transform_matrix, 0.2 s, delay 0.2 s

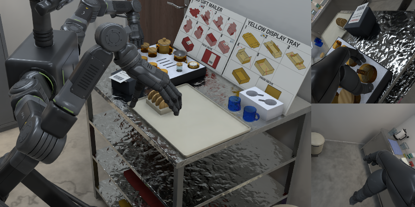R 428 -355 416, 0 -1 -100, 100 0 0, 96, tips 15 -12 123, 21 106 124, 4 106 125, -13 107 122, -28 104 102. L 184 693 64, 1 0 -100, -28 96 -1, 59, tips 16 -9 124, 24 -83 125, 6 -83 126, -10 -43 58, -22 -41 52. Base. Camera 550 -1325 1036, -10 84 -53, 99 12 0
right matrix: 0.002 1.000 0.001 0.428 1.000 -0.002 -0.005 -0.355 -0.005 0.001 -1.000 0.416; gripper: 0.096; thumb: 0.015 -0.012 0.123; index: 0.021 0.106 0.124; middle: 0.004 0.106 0.125; ring: -0.013 0.107 0.122; little: -0.028 0.104 0.102
left matrix: -0.960 -0.281 0.008 0.184 -0.281 0.960 -0.004 0.693 -0.006 -0.006 -1.000 0.064; gripper: 0.059; thumb: 0.016 -0.009 0.124; index: 0.024 -0.083 0.125; middle: 0.006 -0.083 0.126; ring: -0.010 -0.043 0.058; little: -0.022 -0.041 0.052
base: 0.000 0.000 0.000

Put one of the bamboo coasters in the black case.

right matrix: 0.002 1.000 0.001 0.427 1.000 -0.002 -0.004 -0.356 -0.004 0.001 -1.000 0.416
left matrix: -0.960 -0.281 0.008 0.184 -0.281 0.960 -0.005 0.693 -0.007 -0.007 -1.000 0.082; gripper: 0.060; thumb: 0.015 -0.009 0.124; index: 0.024 -0.084 0.125; middle: 0.006 -0.084 0.126; ring: -0.010 -0.041 0.064; little: -0.022 -0.040 0.058
